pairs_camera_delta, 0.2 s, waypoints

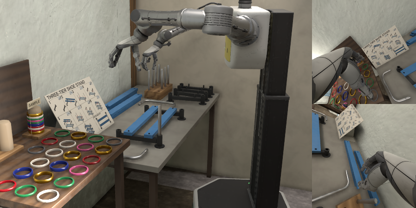R -39 -236 2606, 0 95 30, -91 12 -40, 32, tips 15 27 134, 25 75 135, 6 75 135, -11 43 72. L -129 -166 1734, -7 94 33, 95 16 -27, 104, tips 9 10 133, 25 -112 135, 6 -113 135, -11 -113 131. Base. Camera 809, 0 -95 -31

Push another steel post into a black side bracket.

R: position x=-4 y=-14 z=+49 rotation rx=+0.5 ry=+4.8 rz=+1.5 thumb thumb_x=+0 thumb_y=+0 thumb_z=+0 ring ring_x=+0 ring_y=+0 ring_z=+0 | L: position x=+0 y=+0 z=+0
